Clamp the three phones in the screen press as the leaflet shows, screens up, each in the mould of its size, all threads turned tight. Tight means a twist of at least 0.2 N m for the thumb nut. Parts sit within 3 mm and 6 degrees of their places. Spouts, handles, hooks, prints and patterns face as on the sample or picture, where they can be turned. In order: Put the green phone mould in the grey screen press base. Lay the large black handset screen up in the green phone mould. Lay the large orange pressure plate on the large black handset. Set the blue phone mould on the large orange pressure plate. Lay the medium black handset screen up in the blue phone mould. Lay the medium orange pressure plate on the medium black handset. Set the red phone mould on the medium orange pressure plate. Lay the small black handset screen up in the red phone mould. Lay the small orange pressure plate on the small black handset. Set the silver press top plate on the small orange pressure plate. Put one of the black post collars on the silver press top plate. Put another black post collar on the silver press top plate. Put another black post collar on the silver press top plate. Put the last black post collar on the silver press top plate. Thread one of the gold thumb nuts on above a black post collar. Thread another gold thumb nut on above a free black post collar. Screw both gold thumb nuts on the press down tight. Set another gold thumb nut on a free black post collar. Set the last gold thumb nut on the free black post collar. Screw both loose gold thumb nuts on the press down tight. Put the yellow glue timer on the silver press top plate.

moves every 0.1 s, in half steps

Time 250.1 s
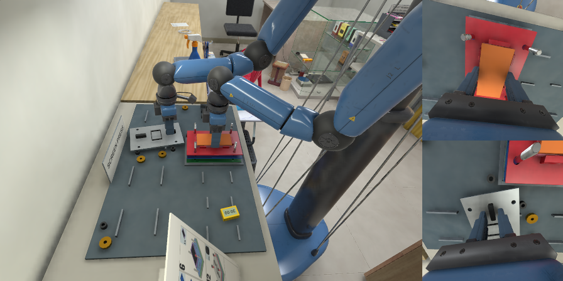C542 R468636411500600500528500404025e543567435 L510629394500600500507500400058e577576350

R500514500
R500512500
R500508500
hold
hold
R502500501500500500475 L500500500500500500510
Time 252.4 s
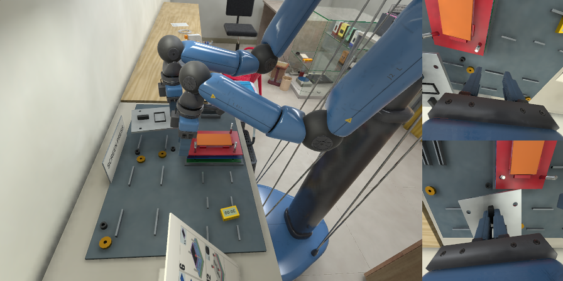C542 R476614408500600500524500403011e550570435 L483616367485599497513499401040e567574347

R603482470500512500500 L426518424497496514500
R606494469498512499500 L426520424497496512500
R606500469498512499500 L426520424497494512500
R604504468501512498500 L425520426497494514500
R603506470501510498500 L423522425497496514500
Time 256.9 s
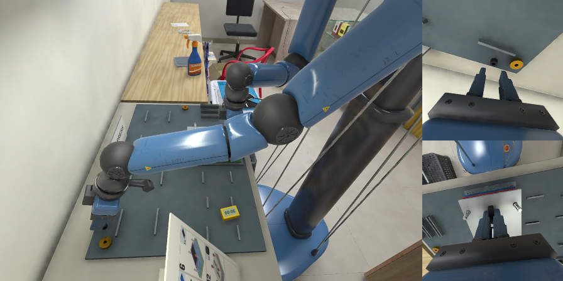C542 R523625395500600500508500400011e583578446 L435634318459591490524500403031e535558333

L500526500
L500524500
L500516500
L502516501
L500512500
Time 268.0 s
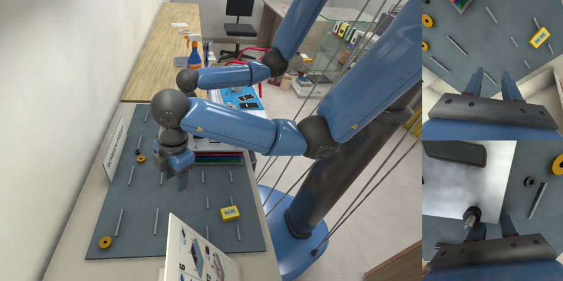C542 R485641414500600500408500460032e560574439 L484616337500600500569500427042e562573339

hold
R500498500500500500479
hold
hold
hold
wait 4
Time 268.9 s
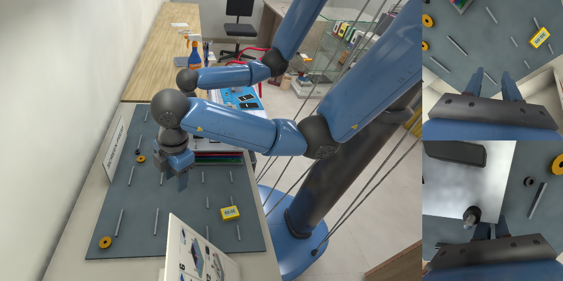C542 R485641413500600500408500460015e560574439 L484616337500600500569500427042e562573339

R502486501
R502470501
R501446498
R501424498
R500416500
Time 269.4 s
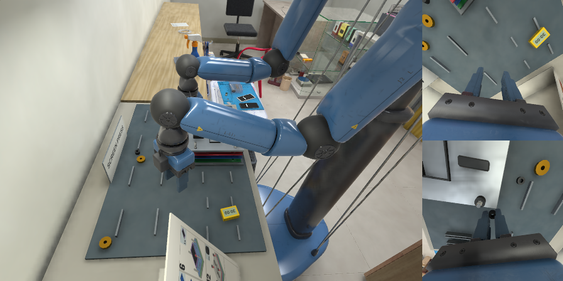C542 R485627413500600500408500460015e561574440 L484616337500600500569500427042e562573339

R503418499
R517436497500494500500
R536460495500484500500
R564478491501468498500
R587486486501456498500
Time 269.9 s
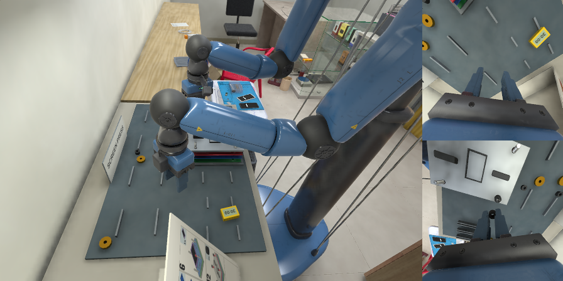C542 R496614412500600500417500444015e566575440 L483616337500600500569500427042e562573339

R598492485500452500500
R601496484500450500500
R596500485500450500500
R589502486501454498500
R568506488501466498500
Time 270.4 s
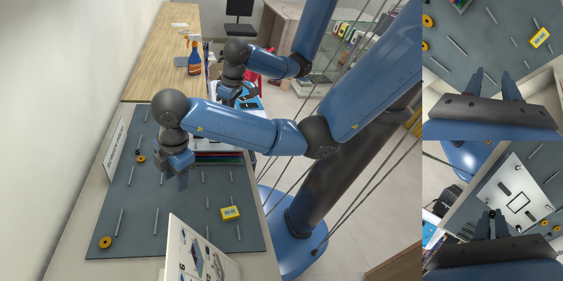C542 R522613408499600501450500413015e585578448 L484616337500600500569500427042e562573339

R546508493498480499500
R521508497498490499500
hold
R500502500
hold
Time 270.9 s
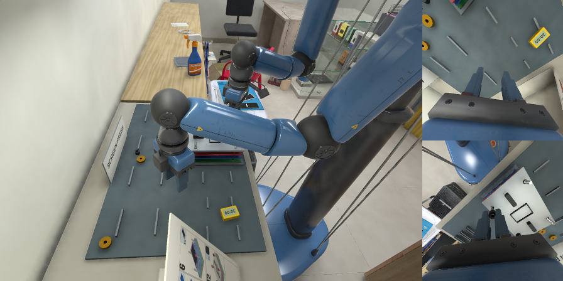C542 R526615407500600500456500410015e589578451 L484616337500600500569500427042e562573339

hold
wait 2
R500506500
R500510500
R499510502
R500510500
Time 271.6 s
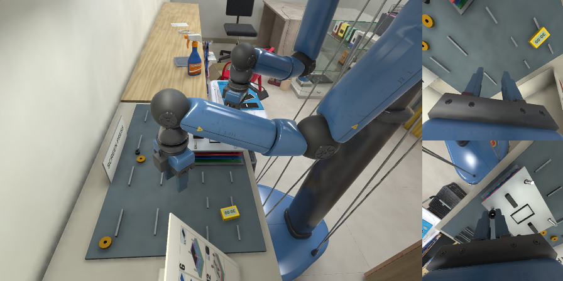C542 R526617407500600500456500410015e590578451 L484616337500600500569500427042e562573339

R500510500
R500508500
R500504500
hold
R500500500
hold
R500502500
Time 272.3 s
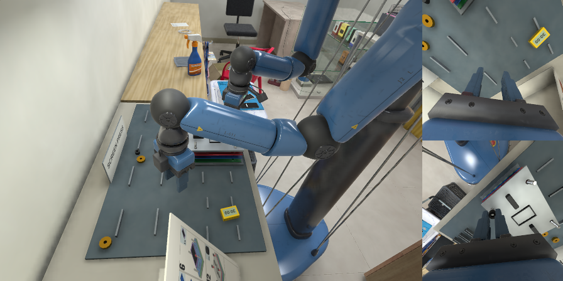C542 R526619407500600500456500410015e590578452 L484616337500600500569500427042e562573339

R500512500
R502522501
R500522500
R500518500
hold
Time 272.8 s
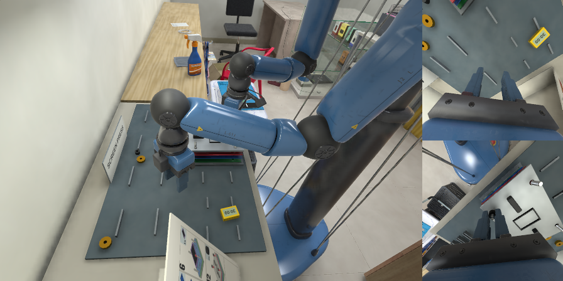C542 R526623407500600500456500410015e591578452 L484616337500600500569500427042e562573339

hold
hold
R502502501500500500510
R502502501500500500508
hold
R500500500
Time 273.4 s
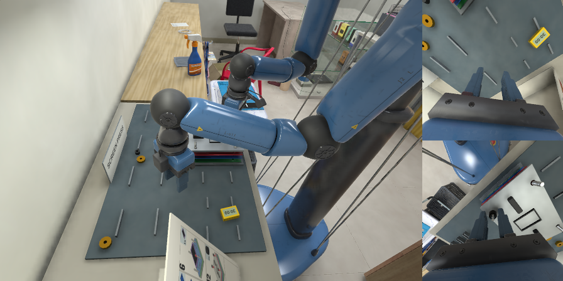C542 R526624407500600500456500410025e591577452 L484616337500600500569500427042e562573339

R500494500
R500474500
R498456499
R485460495500498500500
R465472490501496498500
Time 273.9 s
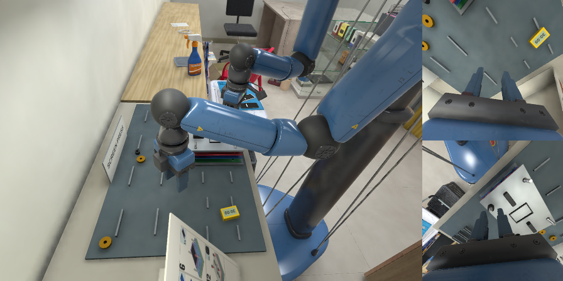C542 R524616407500600500457500410023e589578451 L484616337500600500569500427042e562573339

R437482483501488498500
R411488477500480500508
R399490473500476500500
R398490473500474500500
R398492473499476502500
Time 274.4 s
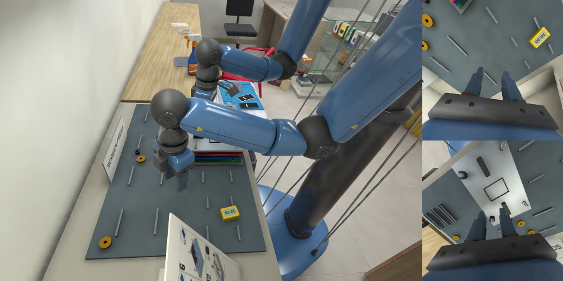C542 R498613400501600500476500403031e568576438 L483616337500600500569500427042e562573339

R399498473501476503500
R405516476501476503500
R415538479500476500500
R433564483500476500500
R453582486499478502500
